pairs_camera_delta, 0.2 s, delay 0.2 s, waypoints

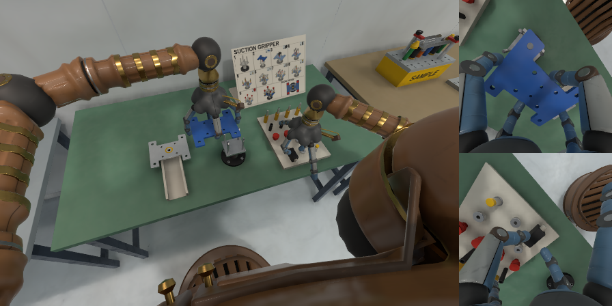R 283 -15 837, 0 55 83, -95 25 -16, 38, tips 0 -29 179, 146 0 158, 0 29 179, -146 0 158. L -63 -106 754, 0 56 83, 30 79 -53, 79, tips 0 52 178, 96 1 179, 0 -47 178, -94 2 179. Camera 771, 0 -55 -83

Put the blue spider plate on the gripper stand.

R: position x=-1 y=+0 z=-1 grip=-1 thumb thumb_x=+0 thumb_y=+0 thumb_z=+0 index index_x=+0 index_y=+0 index_z=+0 middle middle_x=+0 middle_y=+0 middle_z=+0 ring ring_x=+0 ring_y=+0 ring_z=+0 | L: position x=-2 y=+8 z=+12 rotation rx=+0.4 ry=-0.1 rz=+0.1 grip=-15 thumb thumb_x=+0 thumb_y=-9 thumb_z=-3 index index_x=-24 index_y=-2 index_z=+2 middle middle_x=+0 middle_y=+18 middle_z=-6 ring ring_x=+24 ring_y=-3 ring_z=+1
